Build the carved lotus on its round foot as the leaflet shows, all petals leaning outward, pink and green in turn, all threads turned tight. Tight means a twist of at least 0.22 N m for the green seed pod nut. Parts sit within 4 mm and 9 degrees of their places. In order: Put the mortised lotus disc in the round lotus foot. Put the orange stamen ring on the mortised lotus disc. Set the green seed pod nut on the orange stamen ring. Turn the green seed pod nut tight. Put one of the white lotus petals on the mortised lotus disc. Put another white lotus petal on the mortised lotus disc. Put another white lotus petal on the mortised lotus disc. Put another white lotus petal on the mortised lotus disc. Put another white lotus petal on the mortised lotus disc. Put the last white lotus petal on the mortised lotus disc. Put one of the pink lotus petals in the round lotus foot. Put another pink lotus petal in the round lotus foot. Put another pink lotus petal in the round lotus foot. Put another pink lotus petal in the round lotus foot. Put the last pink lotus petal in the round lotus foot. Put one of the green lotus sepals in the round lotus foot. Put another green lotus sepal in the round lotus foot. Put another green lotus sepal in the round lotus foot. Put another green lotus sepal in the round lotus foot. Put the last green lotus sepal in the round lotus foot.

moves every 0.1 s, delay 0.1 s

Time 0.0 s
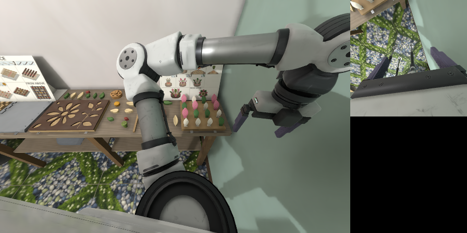C549 R558573295500600501598500482110e475537322

hold
B501502499
B503506496
B506512492
B510519489
B513525485
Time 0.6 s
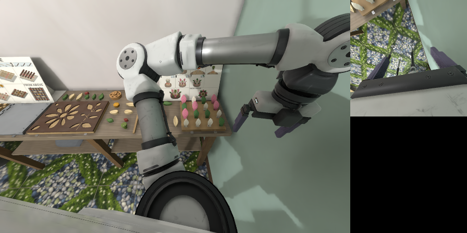C549 R558573295500600501598500482110e475537323

B515530482
B517534479
B519538477
B521540476
B522542475
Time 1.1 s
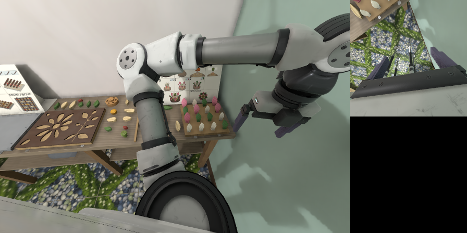C549 R558573295500600501598500482110e476537321

B523543474
B522543474
B521541475
B520538476
B519535478
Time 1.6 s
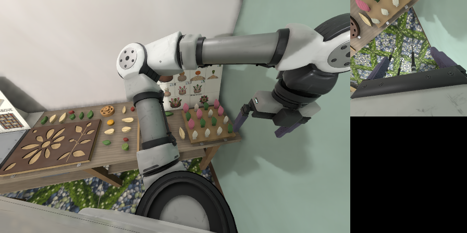C549 R558573295500600501598500482110e476537321

B517532481
B514527484
B511522487
B508516490
B505509494
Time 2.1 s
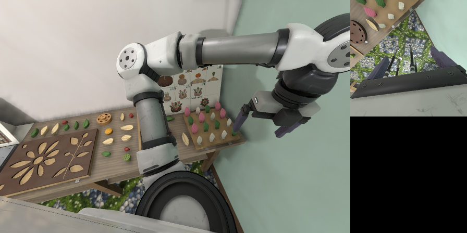C549 R558573295500600500598500482110e475537322

hold
hold
hold
hold
hold
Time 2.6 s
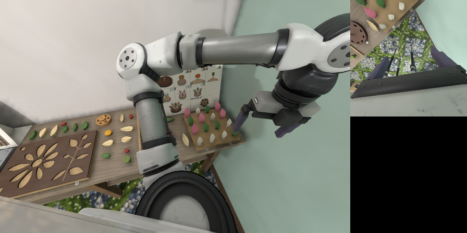C549 R558573295500600501598500482110e475537322

hold
R495500502500499500460
R486500505500498500460
R470500512500496500460
R455500518500494500500
R444500523500492500460e441518476
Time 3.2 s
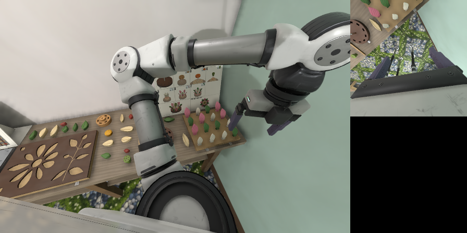C549 R552573297500600501599500485096e469540321

R440500524500492500466e435509461
R438500525500491500500e436501448
R438500525500491501500e442496440
R438500525500491501500e451498440
R439500525500491501500e461498442
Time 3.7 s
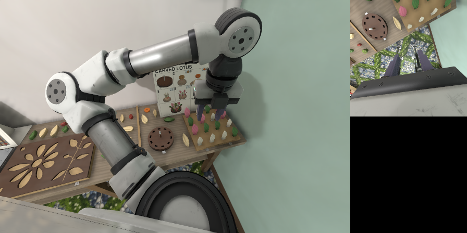C549 R519573311500600500600500501048e432544295

R439500525500491500500e469496442
R438499526500492500500e476498448
R438499526500492501500e482497453
R438500526500491501500e487501464
R438500526501491501500e492496466
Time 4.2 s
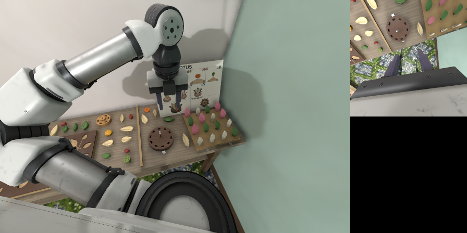C549 R490573323501600500599499515048e421544273

R438500526501491501500e495495472
R437500525501491501500e497499482
R438501526500491501500e496506492
R438505526500492501500e496509498
R438512526500492501500e499501498
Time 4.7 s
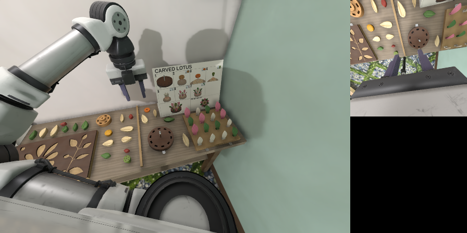C549 R455574338501600499595500532048e417546261

R438526526501491501500e499501497
R437540526501491501500e497510502
R437549526501491501500e494523509
R438553527501491501500
R438554527501491501500
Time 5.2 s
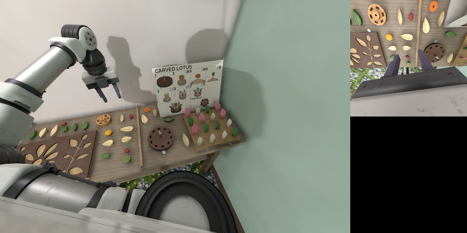C549 R423591351501600500588499547048e415553264

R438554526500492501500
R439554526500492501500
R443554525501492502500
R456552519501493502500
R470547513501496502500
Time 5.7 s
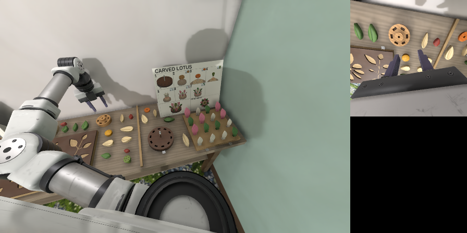C549 R392619363501600499581499559048e417568278

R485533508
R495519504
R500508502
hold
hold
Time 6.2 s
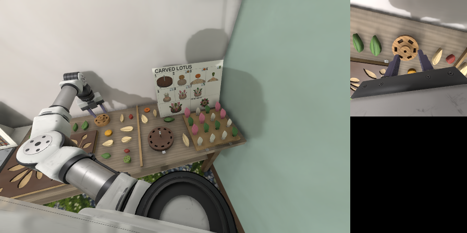C549 R387632366500600500579500561048e417573280

hold
R492500497502499502500
R482500493505499504500
R472499495508500506500
R470499501509500507500
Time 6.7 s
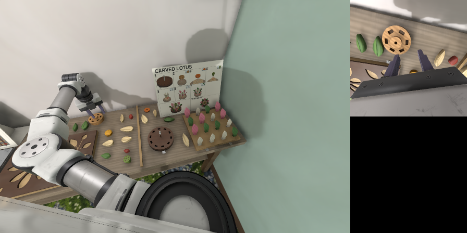C549 R383632364497600503579500562048e416573277

R479500507506500505500
R490501509
R498501508
hold
hold
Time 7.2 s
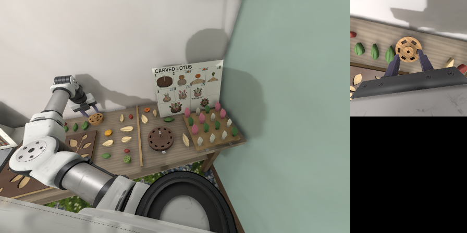C549 R375632367491599512579500561048e416574277

hold
R499506500501500500500
R498512500
R498516500
R499515500500500500474
R500512500
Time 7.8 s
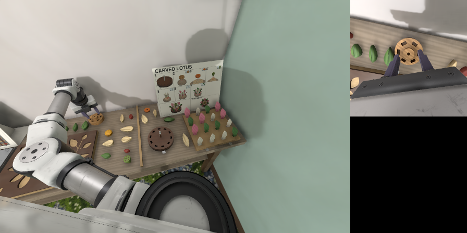C549 R374636367491599512579500561048e416576277

R500509500
R500505500
hold
hold
hold
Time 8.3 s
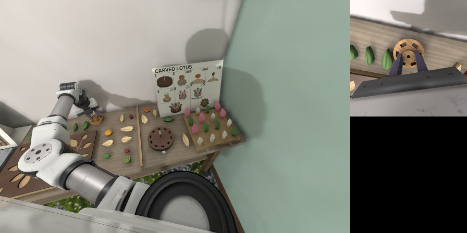C549 R374640367491599513579500562031e416578277

hold
R501495499
R504488498500499500500
R516473495500498500500
R531460490500497500500
R547451484500495500500
R558453480500494499500
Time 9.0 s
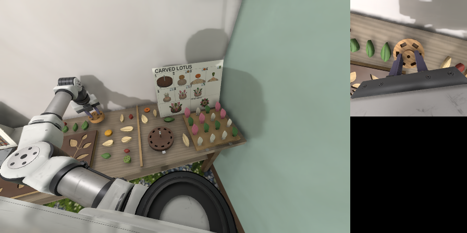C549 R380630365490599512577500563031e414572271

R564466478499493499500
R565480478499493499500
R566492478499493498500
R565497478500493498500
R565500477500493499500e500495490
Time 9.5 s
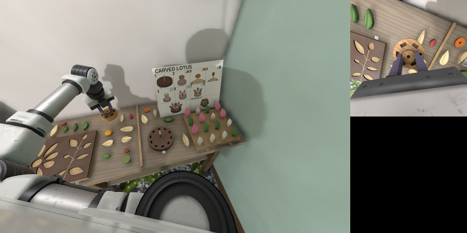C549 R415614353488599511568500573031e412560256

R565500477500493499500e501496496
R565500478499493499500
R565501478499493499500
R565500478500493499500
R565500478500493499500
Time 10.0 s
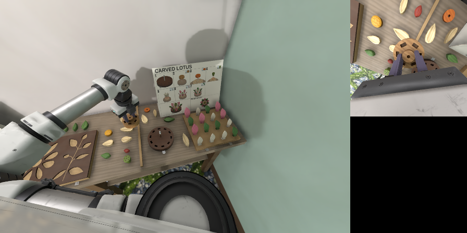C549 R444614342487599510559500580031e413557255

R564500478499494499500
R561500480499494499500
R548500484500495499500
R533502489500496499500
R517506494
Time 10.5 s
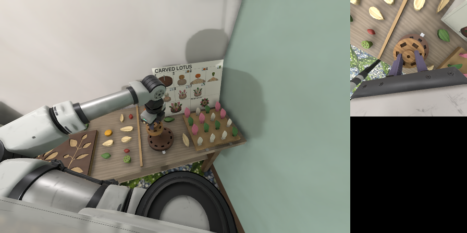C549 R476614331486599509550499587031e417551267

R506509498
R501507500
hold
hold
hold
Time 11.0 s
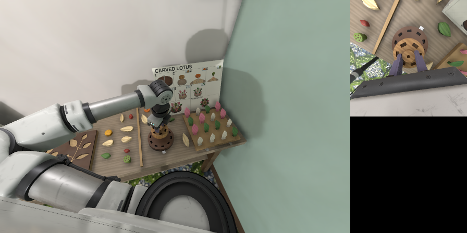C549 R479617330487599508549499587031e417552268

R499500502
R498500504500500501500
R498502504
R499503502
R500505500
R500506499
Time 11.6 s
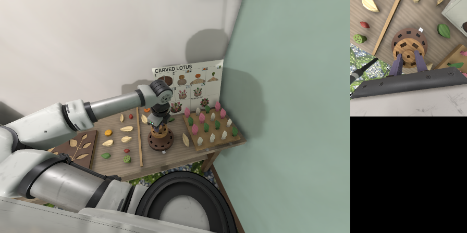C549 R478618331486599508549500587031e417552269

R500504500
hold
R500500500
hold
R500501500
R500507500
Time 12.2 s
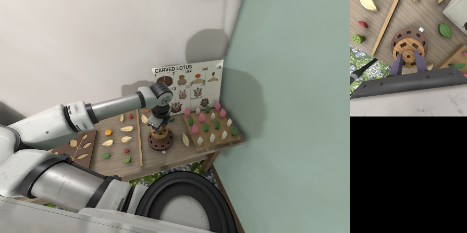C549 R478620331486599508549500587031e417553270

R500514500
R500519500
R500520500
R500518500
R500516500
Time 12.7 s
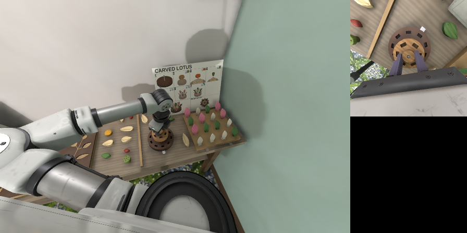C549 R478628331486599508549500587031e416556271

R500512499
R500507500
R500503500
hold
hold
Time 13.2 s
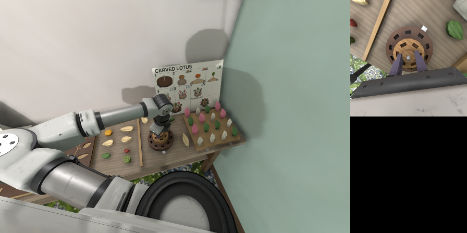C549 R478632331486599508549500587031e416558272

R500500500500500500515
hold
hold
hold
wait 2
R499498500
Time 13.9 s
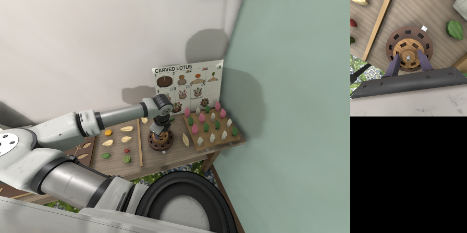C549 R478632331486599508549500587046e416558272

R498493501
R494484505
R489474512
R484472520
R480478527
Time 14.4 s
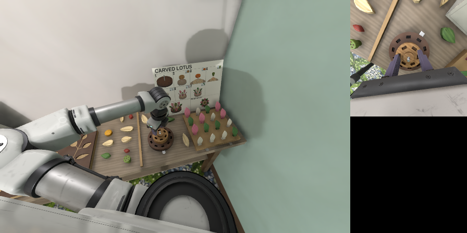C549 R474623336486599508549500587046e416554270

R476488536500505499500
R474495544500512499500
R472500552499523498500
R470500560497537498500
R468501566496545497500
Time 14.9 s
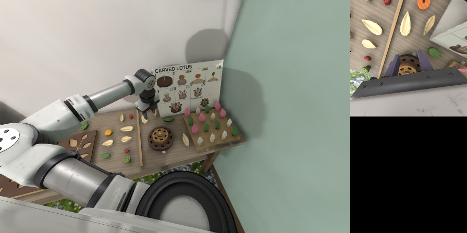C549 R462620356491599509568500573046e417557275

R467502569496548498500
R472510560497540499500
R482522543498527500500
R492533525500514500500
R498539513
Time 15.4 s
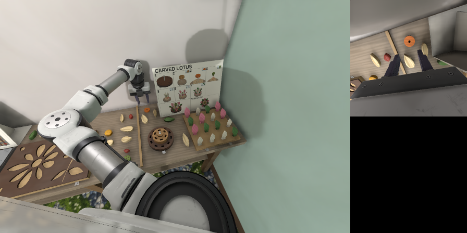C549 R450628386500600505599499515046e426568296

R501534506501501501500
R502523503
R502511501
R500504501
R500501500
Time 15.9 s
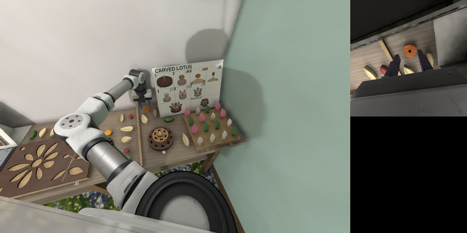C549 R450638387499600505599500514046e427573297

R500500500
hold
R500501500
R502504500
R503508501
R503510501
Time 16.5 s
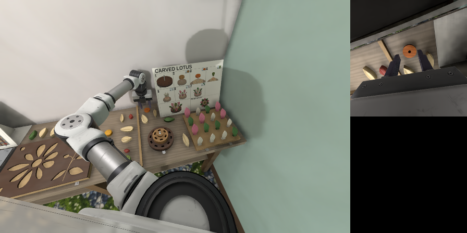C549 R451639387499600505599500514046e427574297

R502511500
R501511500
R500509500500500500486
R499507500
R500504500
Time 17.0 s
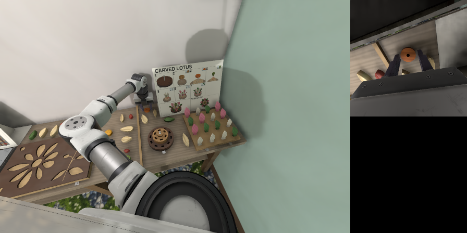C549 R451645388499600505599500514046e427576298

R500502500
hold
hold
R500500500500500500493
R500500500500500500504
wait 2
R500497500
R499491498
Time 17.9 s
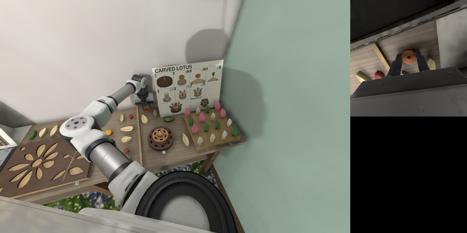C549 R451645388499600505599500514037e427577298

R495479490
R490467479
R484458465500499500500
R479454454499498500500e478478454
R477457450499498499500
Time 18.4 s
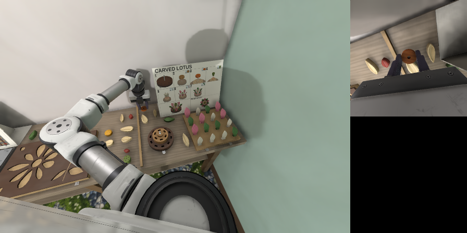C549 R447633380499600506599500515037e422570289

R478464453499498499500
R484476466
R491488479
R496496491
hold
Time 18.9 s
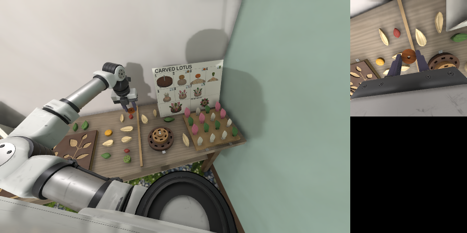C549 R438617360499600506599500517037e415562270

hold
hold
B499498500
B499494501
B497488503
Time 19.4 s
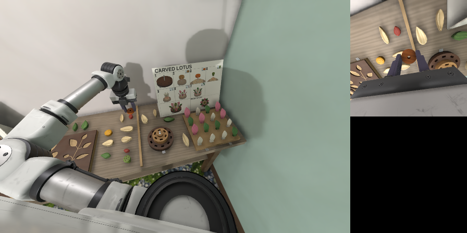C549 R437617359499600505599500517037e415562269

B496482505
B494476506
B493471508
B492466509
B491463510
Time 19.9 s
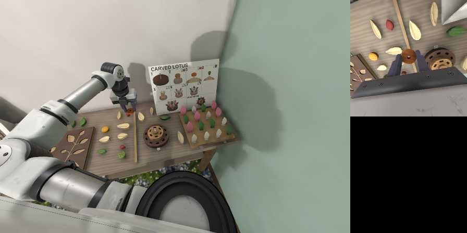C549 R437617359499600505599500517037e413562270

B490460510
B490458511
B490456511
B490457511
B490458510
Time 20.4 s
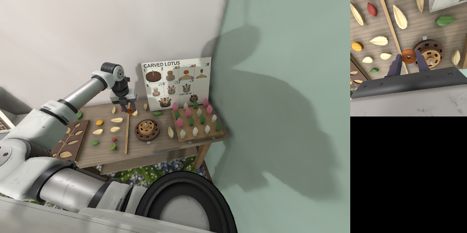C549 R437617359499600505599500517037e412562270

B491460510
R500500500 B491462510
B492466509
B493471508
B494476506
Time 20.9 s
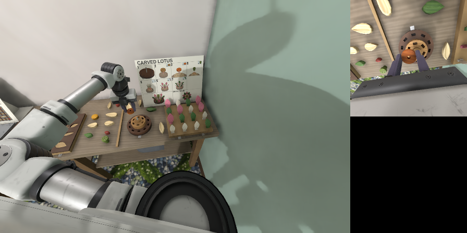C549 R437616359499600505599500517037e413562270

B495481505
B497487503
hold
hold
hold
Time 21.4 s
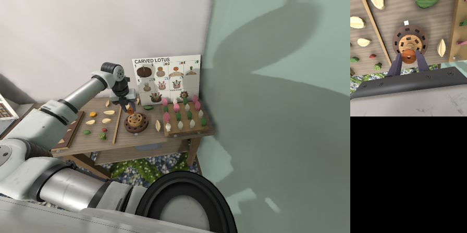C549 R437617359499600505599500517037e414562269

hold
hold
hold
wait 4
R501501500
R504507501
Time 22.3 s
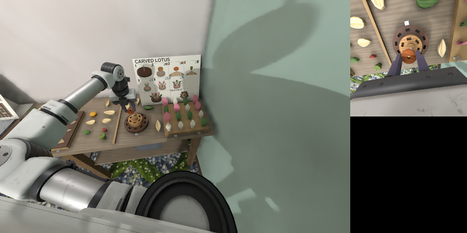C549 R437617359499600505599500517037e414562269

R506514501
R504516501
R501512500
R500507500
hold
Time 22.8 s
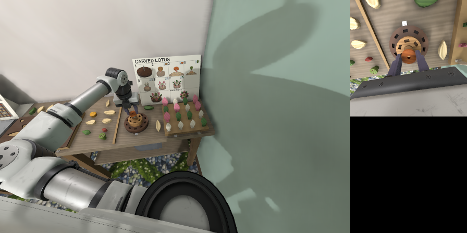C549 R439622359499600505599500517037e414565270

hold
hold
R500502501
R499505501500500501500
R499507501
R500507500
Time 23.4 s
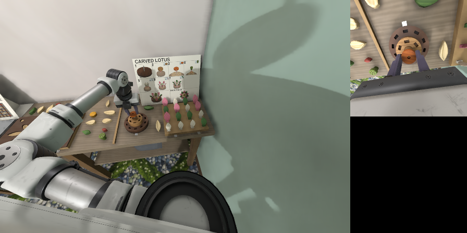C549 R439624360499600505599500517037e414565270

R501505500
hold
hold
hold
R499504500
R499509500
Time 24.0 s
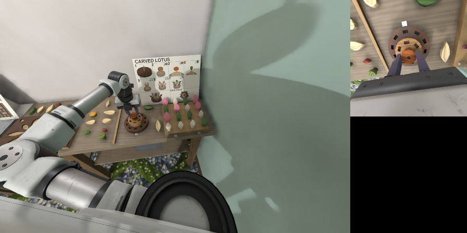C549 R439626360498600505599501517037e414566270

R500510500
R500507500
R500504500
hold
hold
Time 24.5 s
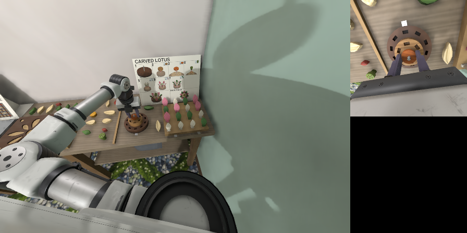C549 R439630360498600505599501517037e414568270

R500500500500500500512
hold
hold
hold
R500499500
R500495500
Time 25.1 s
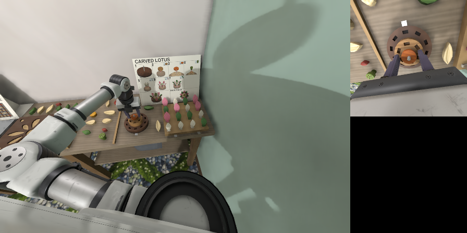C549 R439630360498600505599501517049e414568270

R500488500500499500500
R498480499500496500500
R494477496499490500497
R485484490499475499500
R477493485499460499500
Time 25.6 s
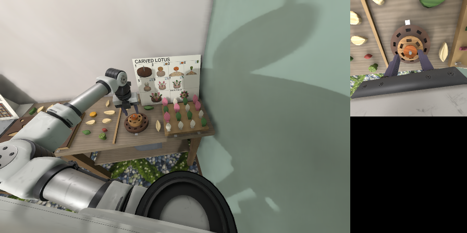C549 R436621358498600504594501534049e414563268

R472499481499450499500
R470500480499446499500
R469500480499444499500
R469499480499444499500
R469500479500444499500
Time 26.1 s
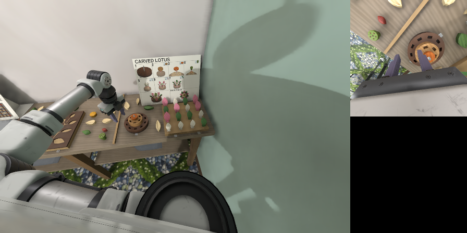C549 R422621349497600501536500593046e413560260

R469500479500444499500
R469500480500443499500
R469500480500444499500
R470503480501445499500
R472507481501448499500
